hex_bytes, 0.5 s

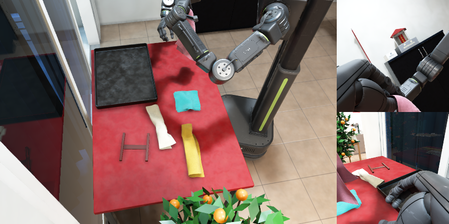R 13 975 1220, 41 71 -57, -71 -14 -69, 26, tips 13 20 104, 20 59 105, 6 59 105, -8 34 55, -18 33 50. L 103 754 1156, 31 76 57, -4 61 -79, 0, tips 11 -35 105, 21 -41 105, 3 -40 106, -8 -36 47, -18 -35 43. Base. Camera 1161, 1 81 59, 100 -1 0

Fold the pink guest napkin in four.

87C8367DD80A8327C3C097FE82D7FF8007EA8008067F18018008008007FE8047F4800800800800800800FFF800800800800800800800800800800800800800800800800800800
